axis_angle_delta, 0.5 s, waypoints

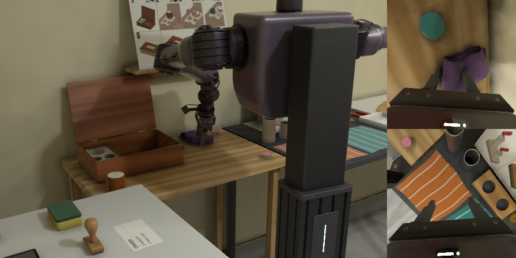R 411 -421 963, 9 19 -98, 90 -43 0, 81. L 607 37 825, 31 5 -95, 94 -16 30, 53. Camera -1015 701 1426, 89 -35 -30, -37 -93 -1

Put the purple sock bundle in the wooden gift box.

right position: -0.1 0.0 0.0; rotation: 0.56 -0.55 0.62 0.9
left position: 1.7 -0.4 -0.8; rotation: 0.43 -0.90 0.03 0.1; gripper: 3.2
